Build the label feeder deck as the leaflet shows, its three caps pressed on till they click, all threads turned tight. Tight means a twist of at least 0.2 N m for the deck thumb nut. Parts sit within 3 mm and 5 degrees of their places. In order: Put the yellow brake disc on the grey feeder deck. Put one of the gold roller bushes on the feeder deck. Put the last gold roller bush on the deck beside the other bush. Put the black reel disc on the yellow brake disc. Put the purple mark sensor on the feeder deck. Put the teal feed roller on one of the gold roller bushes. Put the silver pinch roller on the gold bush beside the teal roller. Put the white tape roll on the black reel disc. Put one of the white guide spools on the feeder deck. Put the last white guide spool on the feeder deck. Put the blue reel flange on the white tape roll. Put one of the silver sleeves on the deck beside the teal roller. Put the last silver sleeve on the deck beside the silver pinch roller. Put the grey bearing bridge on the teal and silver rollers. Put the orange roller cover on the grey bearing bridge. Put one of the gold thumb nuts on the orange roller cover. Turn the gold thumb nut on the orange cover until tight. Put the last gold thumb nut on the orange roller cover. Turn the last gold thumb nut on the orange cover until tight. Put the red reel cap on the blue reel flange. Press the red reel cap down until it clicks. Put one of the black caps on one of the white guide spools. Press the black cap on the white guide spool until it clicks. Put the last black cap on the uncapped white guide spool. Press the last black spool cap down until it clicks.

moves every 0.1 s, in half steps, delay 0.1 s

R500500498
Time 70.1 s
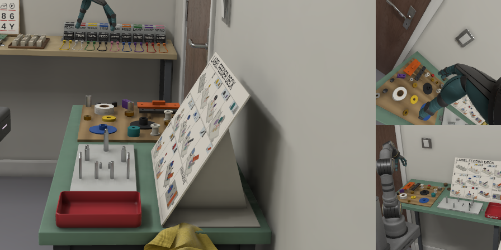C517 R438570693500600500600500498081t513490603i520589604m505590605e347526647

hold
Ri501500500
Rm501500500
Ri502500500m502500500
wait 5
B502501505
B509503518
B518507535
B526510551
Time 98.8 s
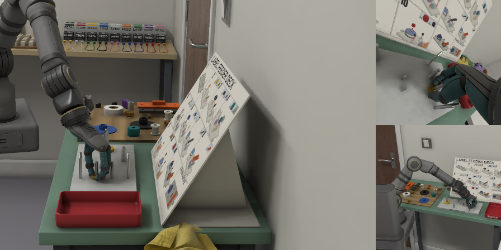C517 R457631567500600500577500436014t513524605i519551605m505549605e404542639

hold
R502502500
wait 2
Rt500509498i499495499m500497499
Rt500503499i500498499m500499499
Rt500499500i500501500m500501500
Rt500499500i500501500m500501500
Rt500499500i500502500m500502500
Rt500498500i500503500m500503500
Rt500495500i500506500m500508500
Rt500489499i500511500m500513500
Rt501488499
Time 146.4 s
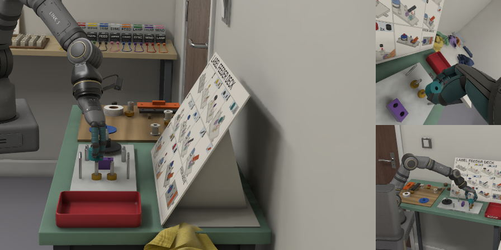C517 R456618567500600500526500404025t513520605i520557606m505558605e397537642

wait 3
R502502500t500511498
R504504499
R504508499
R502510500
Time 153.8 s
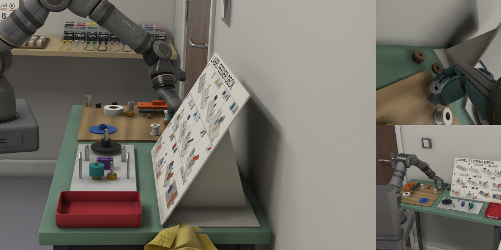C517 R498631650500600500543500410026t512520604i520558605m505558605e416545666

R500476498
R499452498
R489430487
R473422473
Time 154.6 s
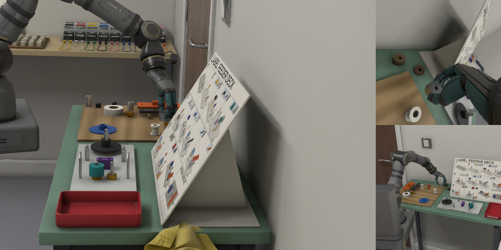C517 R490616641500600500543500410025t512520604i520557605m505558605e406537663

R434486378
R444486372
R453486368
R458486365
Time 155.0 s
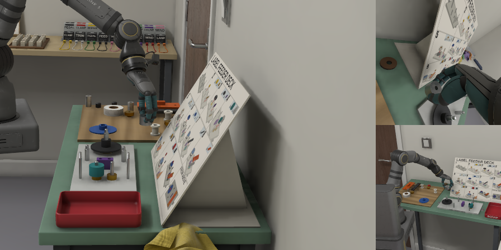C517 R479614620500600500543500410025t512520604i520557605m505558605e397532659

R462486364
R464486364
R466484365e499510452
R464486366
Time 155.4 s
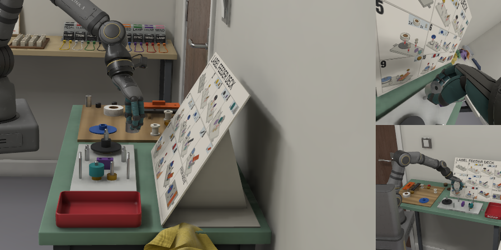C517 R472612597500600500543500410025t512520604i520557605m505558605e395532654

R465490370
R469496380
R476512400
R481526424t502511498
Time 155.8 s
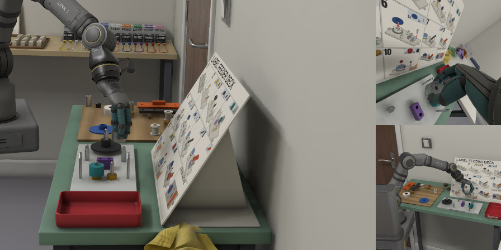C517 R467610576500600500543500410025t512520604i520557605m505558605e396535645

R488540456
R494542480
R499532496
hold
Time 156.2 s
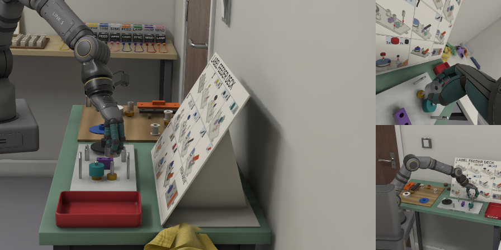C517 R465617568500600500543500410025t513520605i520558605m505558605e398538639

R501506502
hold
hold
hold
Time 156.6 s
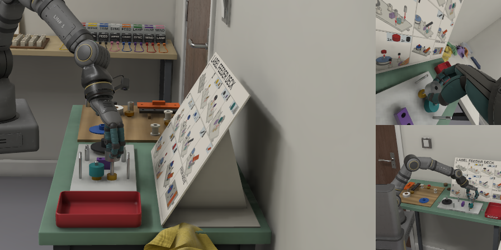C517 R465618568500600500543500410025t513520605i520558605m505558605e399539639

R500500500
R500502500
R500506500
R500508500
R502512500
R502516500
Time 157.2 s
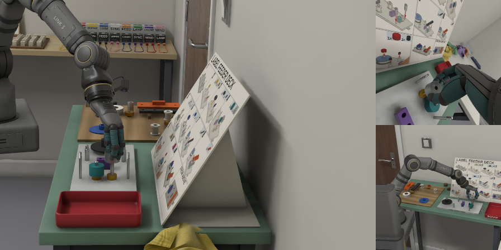C517 R465619568500600500543500410025t513520605i520558605m505558605e399539639

R502524500
R500530500
R500534500
R500530500
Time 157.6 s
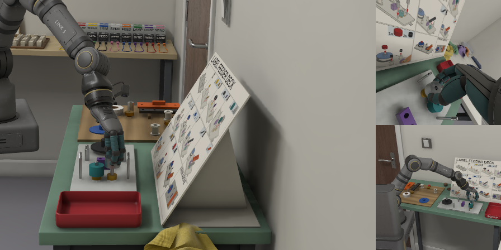C517 R465623568500600500543500410025t513520605i520558605m505558605e401540638

R501520502
hold
hold
hold
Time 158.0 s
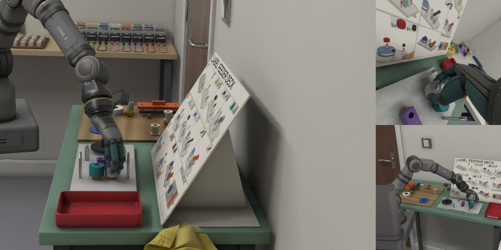C517 R465627568500600500543500410025t513520605i520558605m505558605e402541638

R500500500t501508498i499495499m500497499
Rt500503500i500498500m500499500
Rt500499500i500501500m500501500
Rt500499500i500501500m500501500
Rt500498500i500502500m500502500
Rt500498500i500503500m500503500
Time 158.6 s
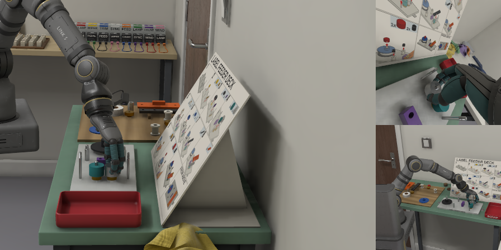C517 R465627568500600500543500410028t513519605i520559606m505559605e402541638

Rt500494500i500506500m500506500
Rt500490500i500511500m500511500
Rt500486500i500515500m500515501
Rt500483500i500517500m500518501
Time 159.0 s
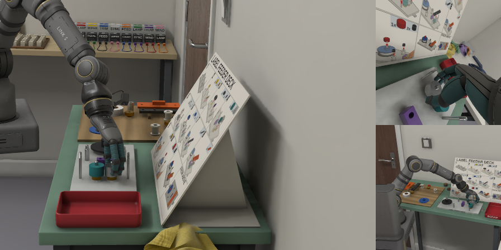C517 R465627568500600500543500410044t513511605i520568606m505567605e402541638

Rm500512500
hold
R500496500
R500476500
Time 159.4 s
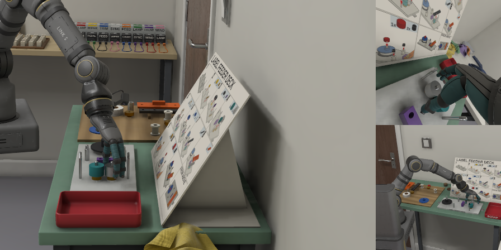C517 R465627568500600500543500410073t513496605i520582606m506582605e402541638

R500452500
R501426504
R501414513
R498426543
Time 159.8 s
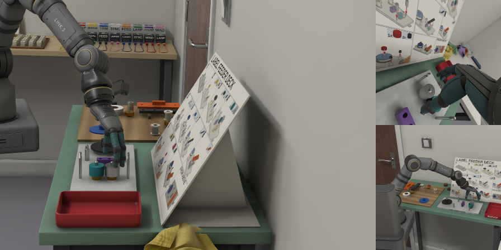C517 R465621568500600500543500410074t513496605i520582606m506582605e400539639

R494446579
R490474613
R488490631
R486502636
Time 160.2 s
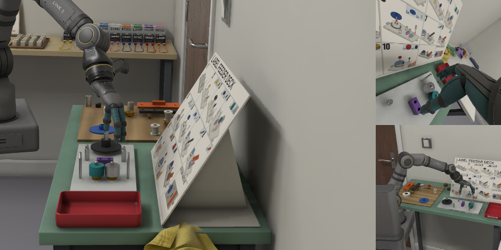C517 R463611581500600500543500410074t513496605i520582606m506582605e394533647

R487508641
R487510641
R487510643
R487510643
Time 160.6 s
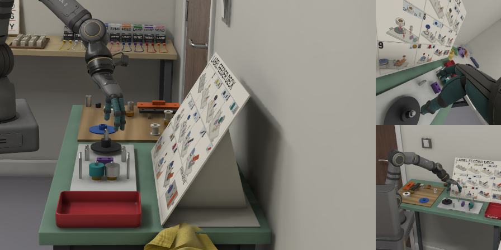C517 R461612602500600499543499410074t513496605i520582606m506582605e386529658

R487510643
R487510641
R487510641
R487510641
